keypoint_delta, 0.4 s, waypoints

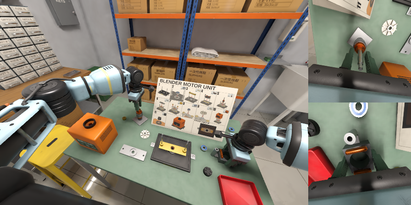R 351 526 213, 0 100 0, 30 0 95, 58. L -97 426 468, 0 100 -1, -30 -1 -95, 30. Base. Head 12 40. Camera 1346, 0 64 77, 100 0 0

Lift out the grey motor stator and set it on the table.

R500505499503500510497500491 L500465499499500501499499501 B500500500
